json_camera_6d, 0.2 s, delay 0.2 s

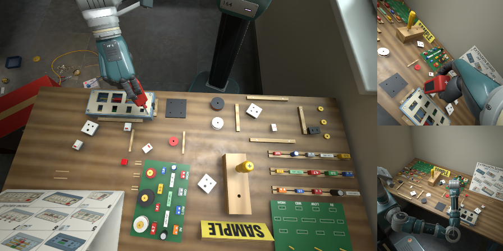R -154 -113 494, 0 36 93, 24 91 -35, 32, tips -2 22 122, 24 65 124, 8 73 125, -10 43 56, -22 42 51. Base. Camera 667, 1 -33 -95
{"arm": {"position": [-0.154, -0.113, 0.494], "rotation": [0.970, -0.226, 0.083, 0.241, 0.907, -0.345], "gripper": 0.032, "thumb": [-0.002, 0.022, 0.122], "index": [0.024, 0.065, 0.124], "middle": [0.008, 0.073, 0.125], "ring": [-0.010, 0.043, 0.056], "little": [-0.022, 0.042, 0.051]}, "base": [0.000, 0.000, 0.000]}

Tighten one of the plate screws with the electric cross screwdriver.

{"arm": {"position": [-0.158, -0.112, 0.499], "rotation": [0.974, -0.213, 0.077, 0.226, 0.914, -0.337], "gripper": 0.017, "thumb": [0.028, 0.062, 0.107], "index": [0.021, 0.053, 0.120], "middle": [0.005, 0.051, 0.117], "ring": [-0.010, 0.043, 0.055], "little": [-0.022, 0.042, 0.051]}, "base": [0.000, 0.000, -0.001]}
